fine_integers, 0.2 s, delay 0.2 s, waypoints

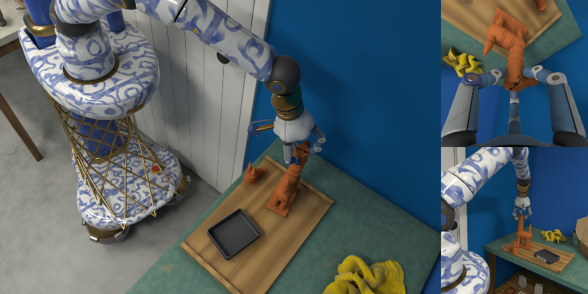R 655 262 202, 26 24 -93, -37 92 13, 34, tips 0 -23 146, 22 12 146, -23 14 146. Camera 899 -218 883, -44 39 -80, 62 78 4
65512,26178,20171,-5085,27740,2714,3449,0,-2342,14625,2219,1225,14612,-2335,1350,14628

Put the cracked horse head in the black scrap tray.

65539,24634,22985,-3742,27886,2494,2013,0,-1410,14234,894,465,13999,-895,565,14014
